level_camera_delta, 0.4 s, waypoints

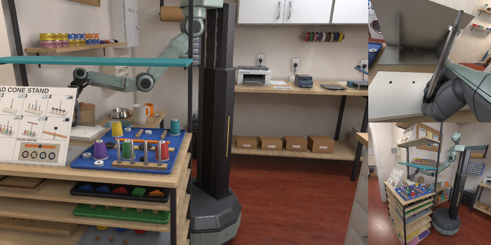R -553 424 1317, 28 93 -24, -65 0 -76, 21, tips 19 35 148, 31 76 150, 8 75 150, -13 48 80. Base. Camera 1327, 0 31 95, 100 0 0

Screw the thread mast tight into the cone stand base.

R501500500500507499483t501509497i499494498m500496498r500500497 B500500500
